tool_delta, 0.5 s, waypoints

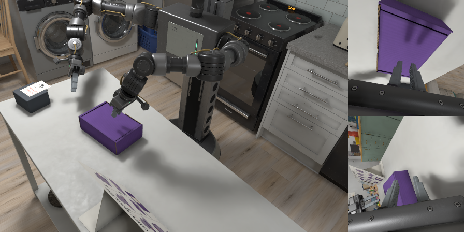R -405 800 1100, 9 56 -83, -39 78 48, 33. L -178 778 911, -39 90 17, -53 -7 -85, 18. Camera 918, 5 65 76, 100 -8 0

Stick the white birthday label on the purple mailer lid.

R558568433524517530500 L528525480505495493500
